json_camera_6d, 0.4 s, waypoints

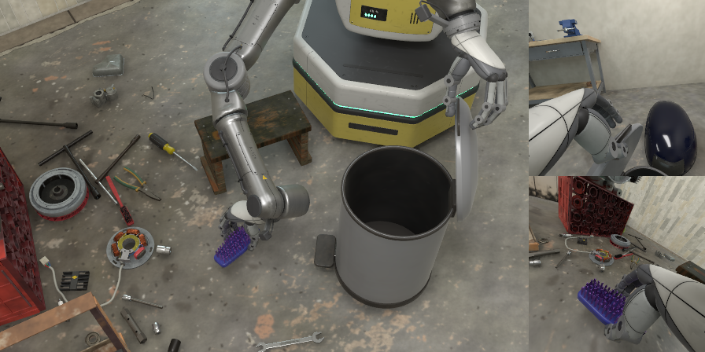R -65 163 1625, -11 70 70, -84 -44 32, 48, tips 13 16 134, 25 81 136, 7 79 135, -11 75 131. L 364 -111 1170, -19 88 43, -73 -42 54, 36, tips 14 -24 134, 25 -77 136, 6 -77 135, -11 -77 131. Camera 1510, -5 -58 -81
{"right": {"position": [-0.065, 0.163, 1.625], "rotation": [-0.531, 0.556, -0.639, -0.840, -0.441, 0.316], "gripper": 0.048, "thumb": [0.013, 0.016, 0.134], "index": [0.025, 0.081, 0.136], "middle": [0.007, 0.079, 0.135], "ring": [-0.011, 0.075, 0.131]}, "left": {"position": [0.364, -0.111, 1.170], "rotation": [-0.659, 0.210, -0.722, -0.729, -0.417, 0.543], "gripper": 0.036, "thumb": [0.014, -0.024, 0.134], "index": [0.025, -0.077, 0.136], "middle": [0.006, -0.077, 0.135], "ring": [-0.011, -0.077, 0.131]}}

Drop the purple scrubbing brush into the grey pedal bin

{"right": {"position": [-0.035, 0.129, 1.557], "rotation": [-0.385, 0.548, -0.743, -0.921, -0.283, 0.269], "gripper": 0.033, "thumb": [0.014, 0.032, 0.132], "index": [0.024, 0.072, 0.133], "middle": [0.006, 0.073, 0.134], "ring": [-0.011, 0.075, 0.131]}, "left": {"position": [0.360, -0.114, 1.174], "rotation": [-0.659, 0.211, -0.722, -0.728, -0.417, 0.543], "gripper": 0.023, "thumb": [0.016, -0.030, 0.134], "index": [0.025, -0.068, 0.136], "middle": [0.006, -0.069, 0.136], "ring": [-0.011, -0.069, 0.131]}}
